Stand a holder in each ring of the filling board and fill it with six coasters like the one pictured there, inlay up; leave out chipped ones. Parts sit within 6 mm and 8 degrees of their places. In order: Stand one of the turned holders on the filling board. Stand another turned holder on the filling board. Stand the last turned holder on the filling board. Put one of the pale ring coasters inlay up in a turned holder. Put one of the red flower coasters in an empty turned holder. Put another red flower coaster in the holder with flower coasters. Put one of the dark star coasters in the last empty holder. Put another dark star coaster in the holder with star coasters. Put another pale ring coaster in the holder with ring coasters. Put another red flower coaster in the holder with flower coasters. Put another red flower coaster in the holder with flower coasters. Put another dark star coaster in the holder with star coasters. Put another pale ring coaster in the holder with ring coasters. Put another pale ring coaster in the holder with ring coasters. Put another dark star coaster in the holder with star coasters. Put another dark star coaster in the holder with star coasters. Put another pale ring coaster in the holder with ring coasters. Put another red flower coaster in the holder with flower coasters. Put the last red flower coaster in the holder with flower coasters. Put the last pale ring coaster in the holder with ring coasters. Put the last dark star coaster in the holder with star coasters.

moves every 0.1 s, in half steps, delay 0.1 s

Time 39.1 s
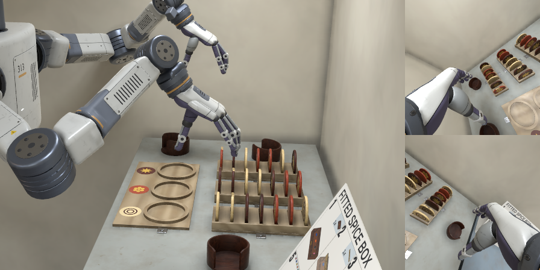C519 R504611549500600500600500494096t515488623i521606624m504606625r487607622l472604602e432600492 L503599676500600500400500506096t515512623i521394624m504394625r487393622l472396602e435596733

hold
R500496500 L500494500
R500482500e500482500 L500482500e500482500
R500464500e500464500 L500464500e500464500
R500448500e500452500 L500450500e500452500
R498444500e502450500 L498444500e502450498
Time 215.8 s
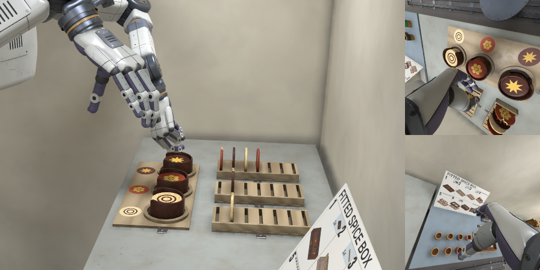C519 R469573485500600500590500456096t515488623i521606624m504606625r487607622l472604602e380561460 L489642639561569540516440578015t515468624i524438626m506438625r490460566l478461559e447562710

L606494544451410500500
L604498547453408501500
L602500547453410501500
L602502547453412501500
L596508546455416501500
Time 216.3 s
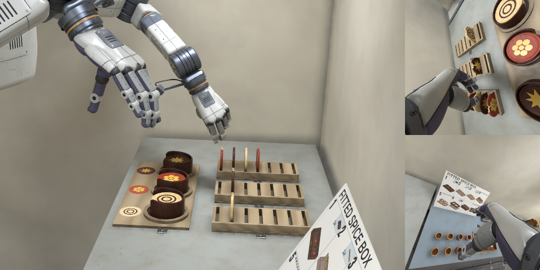C519 R469573485500600500590500456096t515488623i521606624m504606625r487607622l472604602e380561460 L515640651524588541447477581015t515468624i524438626m506438625r490460566l478461559e446559711

L594512547457416500500
L591514546457418500500e520526481
L585518543461424501500e521532476
L573524538467434502500
L547540525478454501500
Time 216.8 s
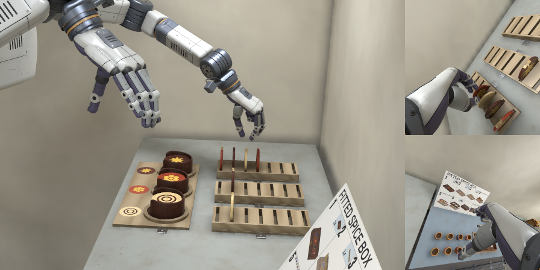C519 R469573485500600500590500456096t515488623i521606624m504606625r487607622l472604602e381561460 L538643662502599512404498528015t515468624i524438626m506438625r490460566l478461559e450565707

L524550513487476499500
L507552504496492499500
L500548500
L498536500502500500500
L498526499
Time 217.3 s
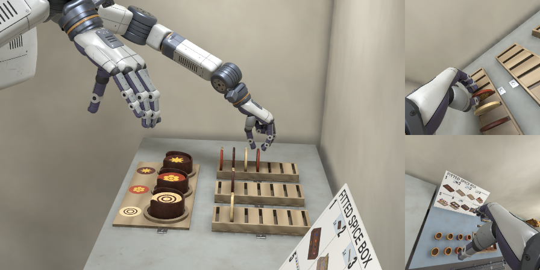C519 R469573485500600500590500456096t515488623i521606624m504606625r487607622l472604602e380561460 L545654665500600499400500506015t515468624i524438626m506438625r490460566l478461559e453574702

hold
L500504500
hold
hold
hold
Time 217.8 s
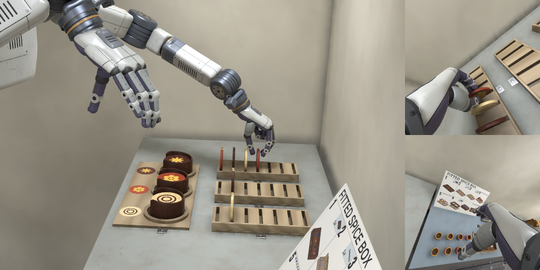C519 R469573485500600500590500456096t515488623i521606624m504606625r487607622l472604602e380561460 L545658665500600500400500506015t515468624i524438626m506438625r490460566l478461559e453576701

Lt500495500i500506500m500505500
hold
Lt500495500i500507500m500505500
Lt500495500i499507500m500505500
Lt500499500m500505500
Lt500498499i499504498m500501499
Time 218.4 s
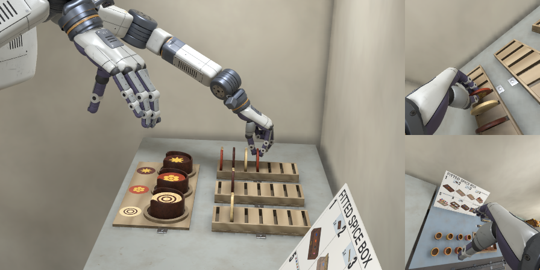C519 R469573485500600500590500456096t515488623i521606624m504606625r487607622l472604602e380561460 L545658665500600500400500506004t515464625i524445627m506444626r490460566l478461559e453576701

Lt501491497i499505497m500502498r500500499l501500499
Lt501484494i499506497m500503497r500500497l501500497
Lt502483494i498507497m500505497
Li498508497r500500497l501500497
L500492498t501486495i498509497m499506497r500500497l501499497
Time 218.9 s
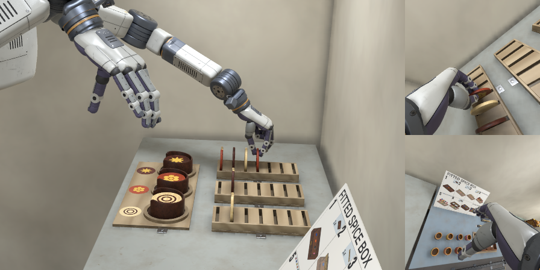C519 R469573485500600500590500456096t515488623i521606624m504606625r487607622l472604602e380561460 L545658665500600500400500506002t515462624i524445626m507445625r490460563l479461557e453576701

L500480500r500500497
L500452500m499506498r500500497l500500498
L500418500r500500497l500500498
L493400496504508501500
L478404487512522499500
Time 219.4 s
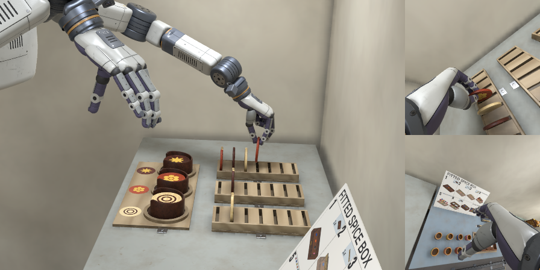C519 R469573485500600500590500456096t515488623i521606624m504606625r487607622l472604602e380561460 L545646665500600501400500506002t515462624i525446626m506444625r491460559l479461553e452571704

L456434474527540500500t502486495r499499499l500499499
L437468462541562498500
L423494453551576498500
L416504453555582497500t503486495r500499499l500499499
L412508452555584499500
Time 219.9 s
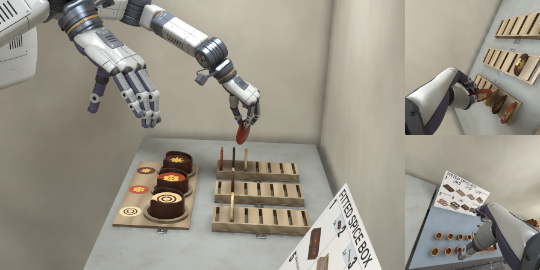C519 R469573485500600500590500456096t515488623i521606624m504606625r487607622l472604602e380561460 L531634658510595531415492551002t515462624i525446626m506444625r490459557l479459552e448561709

L410508452555584499500
L410508452555584499500r500498499
L413508455555584499500
L411508458555584499500
L412510460553584499500
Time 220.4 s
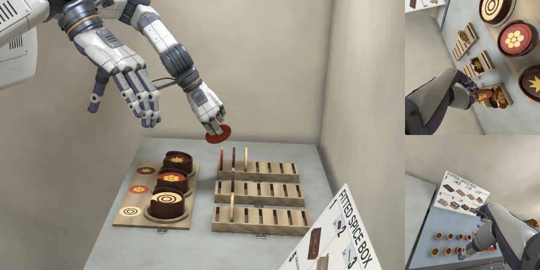C519 R469573485500600500590500456096t515488623i521606624m504606625r487607622l472604602e380561460 L509635646546571553469457585002t515462624i525446626m506444625r490457556l478459551e447560710

L412512462553582497500
L417516465553580497500
L422524466553578497500e514534482
L426530469551576498500
L429532470549574498500
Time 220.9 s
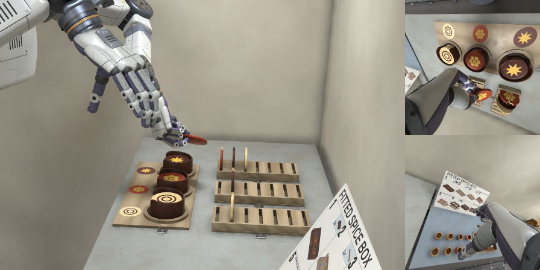C519 R469573485500600500590500456096t515488623i521606624m504606625r487607622l472604602e380561460 L489638636581547534522421557002t515462624i525446626m506444625r490457556l478459551e449566708

L429534472549572498500
L443540477543566498500
L461548485535552500500
L478550493527538500500
L491542498516522500500
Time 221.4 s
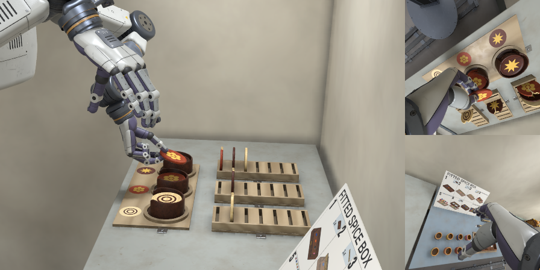C519 R469573485500600500590500456096t515488623i521606624m504606625r487607622l472604602e381561460 L475648629592539500539408506002t515462624i525446626m506444625r490457556l478459551e451577702

L498528500506512501500
L500512502502504501500
hold
Lm500507496
hold
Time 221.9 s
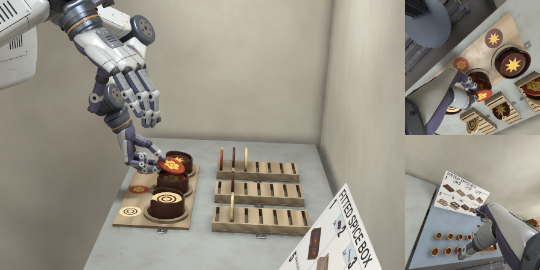C519 R469573485500600500590500456096t515488623i521606624m504606625r487607622l472604602e381561460 L474653629592539495539408498002t515462624i525446626m506444625r490457556l478459551e451580701

hold
L500506498498500499500
L500514498
L500518500
L502518500498498500500
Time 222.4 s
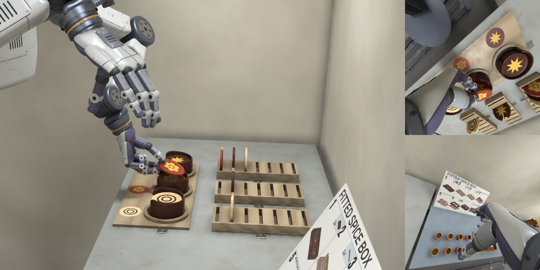C519 R469573485500600500590500456096t515488623i521606624m504606625r487607622l472604602e380561460 L474655629592539495539408499002t515462624i525446626m507445625r490457556l478459551e450581700

L502514500
L504510499
hold
hold
hold
L500500500500500502500t502493498i499504499m499503499
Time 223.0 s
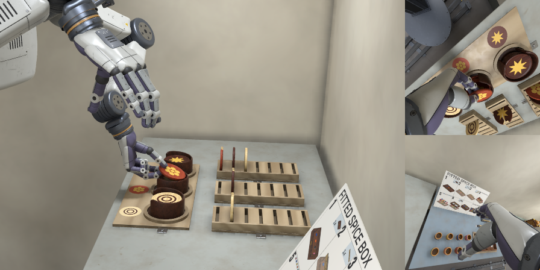C519 R469573485500600500590500456096t515488623i521606624m504606625r487607622l472604602e380561460 L475658629592539495539408500002t515462624i525446626m507445625r490457556l478459551e450582700

L500500500501500506500t500499500i500501500m500501500
L500502502500500510500t500502500i500498500m500498500
L502502501501500514500t500504500i500496500m500496500
L502502501500500516500t500506499i501491499m500494499r500501502l500501501
L502502500500500518500t500505500i499493499m500493500r500503503l501503503
